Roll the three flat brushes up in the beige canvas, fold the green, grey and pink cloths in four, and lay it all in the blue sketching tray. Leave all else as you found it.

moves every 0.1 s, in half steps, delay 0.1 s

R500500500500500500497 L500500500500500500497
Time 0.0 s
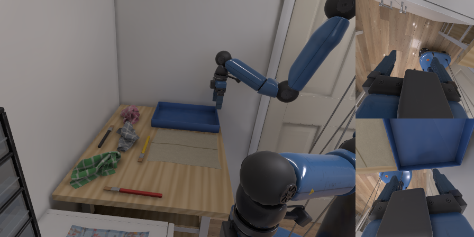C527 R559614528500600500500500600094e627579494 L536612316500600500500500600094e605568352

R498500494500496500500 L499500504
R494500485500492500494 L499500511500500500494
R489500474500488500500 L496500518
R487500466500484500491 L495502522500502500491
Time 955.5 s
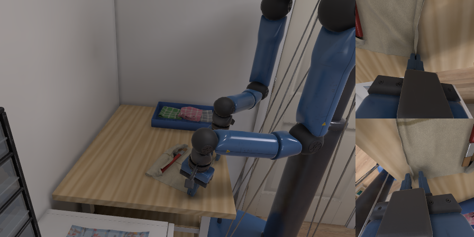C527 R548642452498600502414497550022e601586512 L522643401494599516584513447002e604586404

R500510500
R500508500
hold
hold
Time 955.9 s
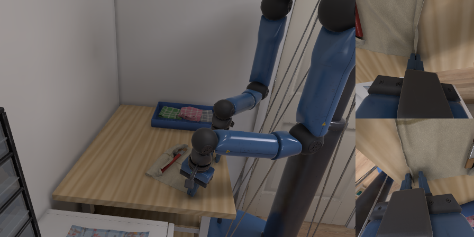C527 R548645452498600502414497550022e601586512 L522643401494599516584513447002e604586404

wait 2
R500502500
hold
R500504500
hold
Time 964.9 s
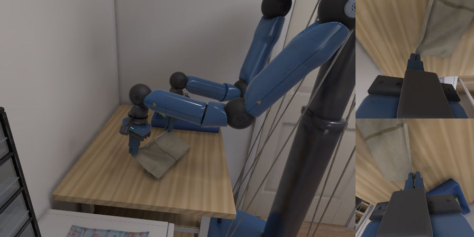C527 R499629482487599499415489551007e582584505 L467628433488599504586513450002e553572413

R495522503501500496500 L491524504499500496500
R497522503499500496500 L495522503499500496500
R497520503499500496500 L497522503497500497500
R499520502501500496500 L499522502497500497500
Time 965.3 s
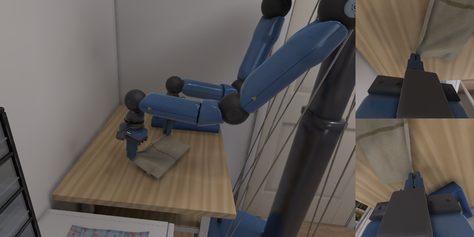C527 R497635482491600499414492551007e579583505 L465633434491600504586509450002e548569415

R498520501501500496500 L498524501499500496500
R500520500501500496500 L498524501499500496500
R500520500499500496500 L498520501499500496500
R500518500499500496500 L500518500499500496500
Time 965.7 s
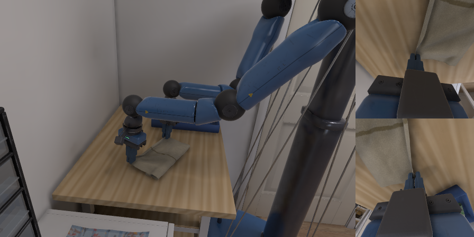C527 R497639483494600500414495551007e577583504 L465639434494600502586506450002e545566416

R500512500 L500514500
R500506500 L500508500
R500502500 L500504500
hold
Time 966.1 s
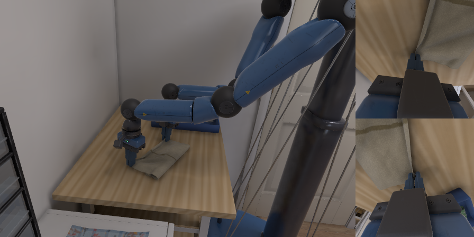C527 R497642483496600499414497551007e576582504 L465642434496600502586504450002e543565416

L500500500499500498500
hold
hold
R498502501 L501500502
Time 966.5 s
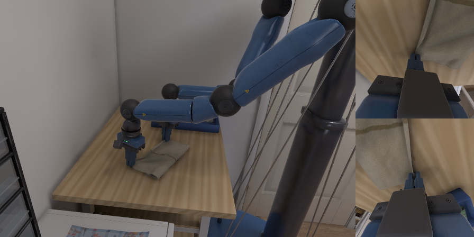C527 R497642483496600499414497551007e576582504 L465642434497600501586503450002e542564416

R498504501 L499504502
R498506501 L496504501
R498506501499500498490 L496504501500500500510
L498504501500500500506
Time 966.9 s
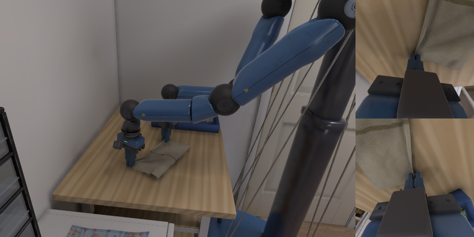C527 R496643483496600499414497551007e576582504 L464643435497600501586503450002e541563417

R500500500500500500510 L500502500500500500509
R500500500500500500506
hold
hold
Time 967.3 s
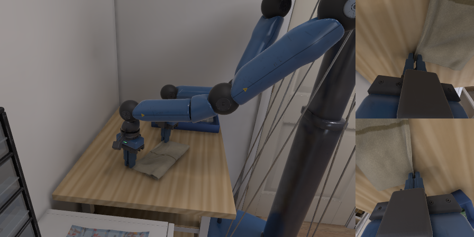C527 R496644483497600499414498551009e575582504 L464644435497600501586503450007e541562417

R500500500500500500507 L502500499500500500506
hold
hold
L500500500
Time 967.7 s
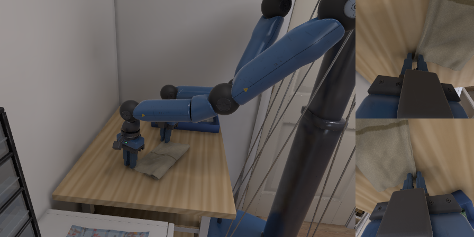C527 R496644483497600499414498551013e575582504 L464644435497600501586503450017e541563417

hold
hold
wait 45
R499500502 L499500502
R495500503 L497500503
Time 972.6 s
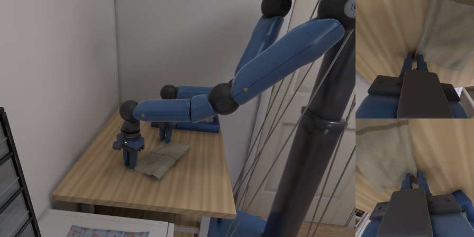C527 R496644483497600499414498551020e575582504 L464644435497600501586503450017e541563417

R491500506 L493500504
R489500507 L488500503
R487500507 L486500504
R487500507 L488500503
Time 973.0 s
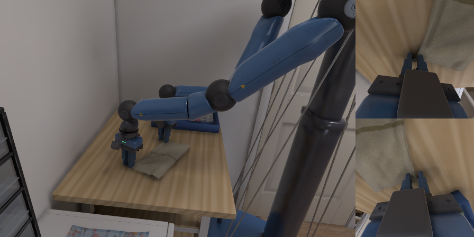C527 R494644484497600499414498551020e573582504 L462644436497600501586503450017e538560417

R490500509 L489498505
R494498508 L490498503
R498488507 L492488500
R502478506 L494478500
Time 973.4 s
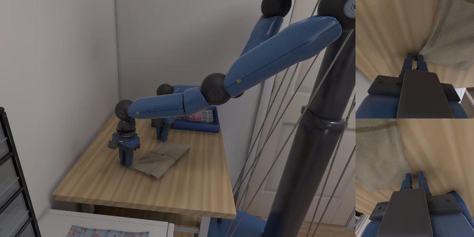C527 R492644486497600499414498551020e571581504 L460644436497600501586503450017e534556419

R502470506 L495470497
R503468503 L501468496
R510474497 L508476492499500498500
R516484492501500496500 L517482487497500497503
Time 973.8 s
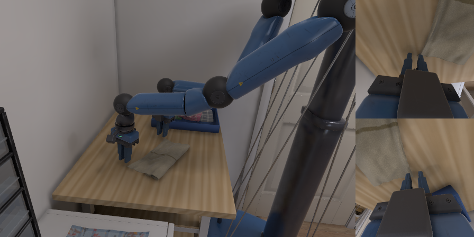C527 R492638487497600499414497551020e572581505 L459637436497600501586503450017e536558418

R527488487500500494500 L530486480497500495500
R535490483498500492500 L537490476496500493504
R540494479498500492500 L541494475496500493500
R538494480 L543496476
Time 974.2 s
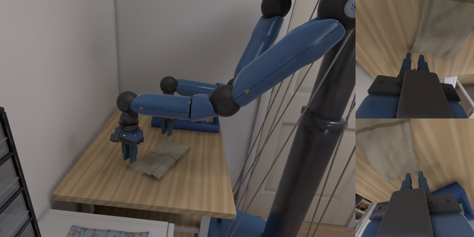C527 R499635484501600499414502551020e575582504 L466635431501600499586498450021e542564416

R537498482499500498500 L541500477499500498500
R535502483 L540504477
R533508483 L540506479
R531508484 L538508480
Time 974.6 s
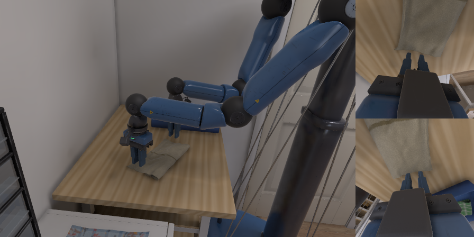C527 R507635480503600499414503551020e580583505 L475635426502600498586497450021e551571413

R525506485 L529506484
R516504490 L520504491
L511504495
R502502499
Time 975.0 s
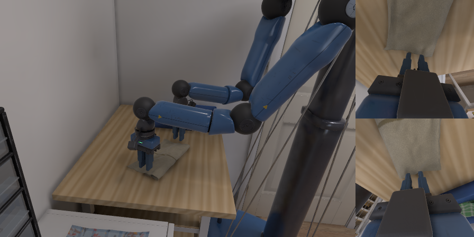C527 R511637477503600499414503551020e584584505 L481636423502600498586497450021e558575411

hold
hold
R500500500500500500503
R499502498 L502502501
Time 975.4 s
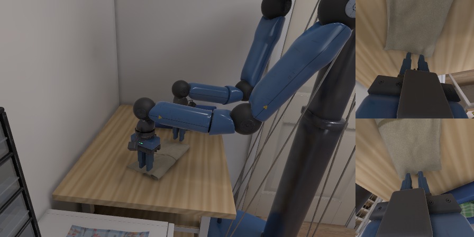C527 R511637477503600498414503551020e584584505 L481637423503600498586497450021e558575410

R501508496 L502508501
R501510496500500500505 L504510501500500500503
R499510496 L502510501
R499510496 L502510501
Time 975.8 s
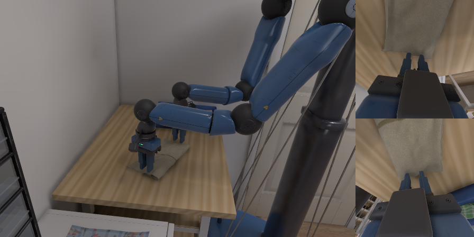C527 R511639476503600498414503551025e584584505 L481638423503600498586497450021e558575410

R499510498 L502510501
R502510499 L502512499
R500510500 L502512499
R500512500 L500510500
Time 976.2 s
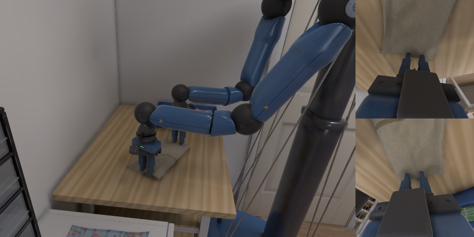C527 R511641476503600498414503551025e584584505 L482641423503600498586497450024e559576410

R500510500 L500510500
R500510500 L500510500
R500510500 L500510500
R500508500 L500508500
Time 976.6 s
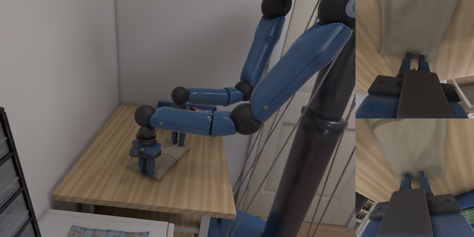C527 R511643476503600498414503551025e584584505 L482643423503600498586497450024e558575411

R502506499 L500506500
hold
hold
hold
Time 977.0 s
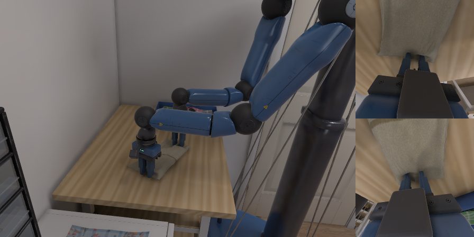C527 R511644476503600498414503551025e584584505 L481644423503600498586497450024e558575411

R500502500
L500502500
R500502500 L500504500
hold
R500504500 L500502500
hold
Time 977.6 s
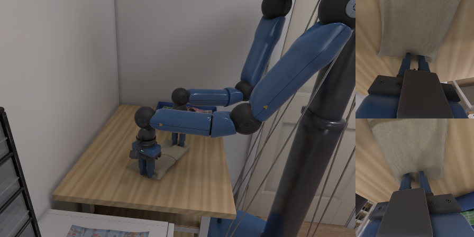C527 R511644476503600498414503551025e584584505 L481645423503600498586497450024e558575411

R500504500500500500494 L502504499500500500495
hold
R502504499500500500492 L504504499499500498492
R503504497
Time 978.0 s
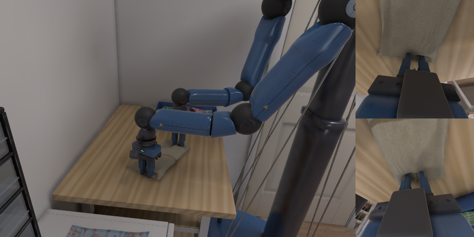C527 R511645476503600498414503551025e584584505 L482645423502600498586497450024e558575411

R503504497500500500494 L503504497500500500497
R504504499
R504504499500500500497 L503504497500500500496
L503504497
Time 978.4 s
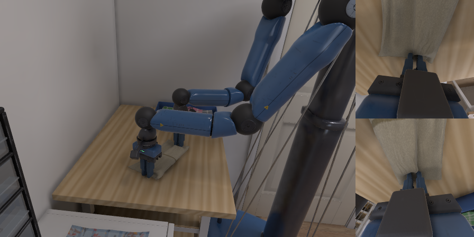C527 R512645475502600498414503551013e585584505 L482645423503600498586497450014e558576410

R504506499501500498497 L505504497499500498497
hold
R503504497500500500497 L505506497500500500497
R505506497
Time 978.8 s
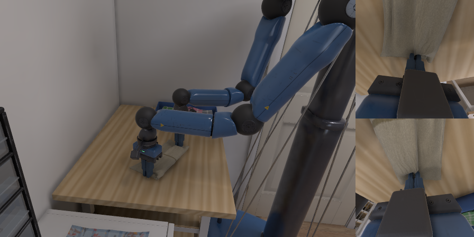C527 R512645475503600498414504551006e585584505 L483645423503600498586497450006e559576410

L506506498
R504506499
R502506499501500498497 L504504499499500498497
hold
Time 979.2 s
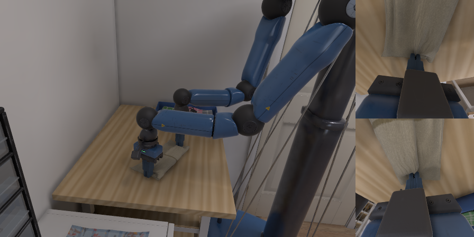C527 R513645475502600498414503551002e586585505 L483645423502600499586497450002e560576410

hold
L502506499
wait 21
R504504499500498500500 L502502499
R504500499 L501500498
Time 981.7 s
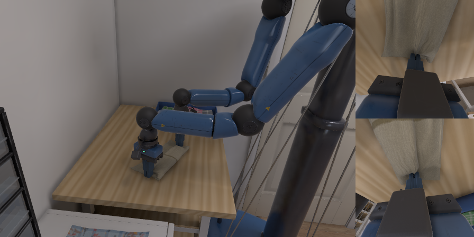C527 R513645475503600498414503551002e585584505 L483645423503600499586497450002e560576410

R502496499 L501496498
R502492499 L501492498
R504488499 L501488498
R504488499500498500500 L501488498
